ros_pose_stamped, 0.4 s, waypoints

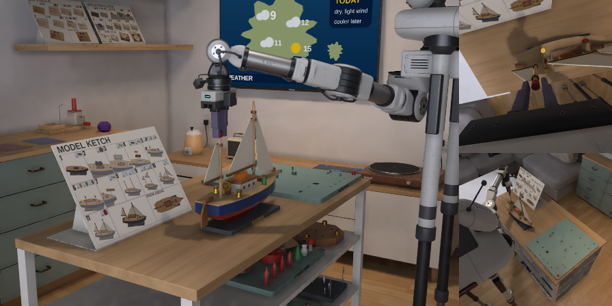R 592 567 287, 0 -3 -100, 3 -100 3, 24. Base. Camera -260 1790 521, 55 -82 -19, -83 -56 0
pose: {position: {x: 0.5918, y: 0.5669, z: 0.2871}, orientation: {x: 1.000, y: 0.014, z: 0.001, w: 0.013}}
gripper: {position: 0.0240}
base: {forward: 0.0000, left: 0.0000, turn_left: 0.000}

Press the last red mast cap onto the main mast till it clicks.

pose: {position: {x: 0.5869, y: 0.5508, z: 0.3163}, orientation: {x: 1.000, y: 0.014, z: 0.001, w: 0.012}}
base: {forward: -0.0001, left: 0.0002, turn_left: 0.000}
